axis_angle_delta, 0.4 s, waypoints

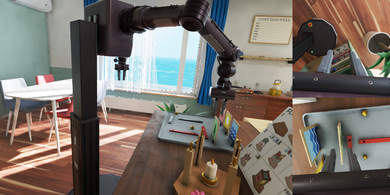R 343 -569 170, 0 1 -100, -58 82 1, 24. L 298 235 217, 0 0 -100, 100 1 0, 36. Base. Camera -471 -902 422, 66 71 -25, 74 -67 7

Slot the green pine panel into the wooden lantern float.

right position: 0.0 0.1 -8.6; rotation: -0.10 -0.33 0.94 0.2
left position: 0.0 0.0 0.0; rotation: -0.98 0.19 0.07 0.1
base: 0.0 0.0 0.0
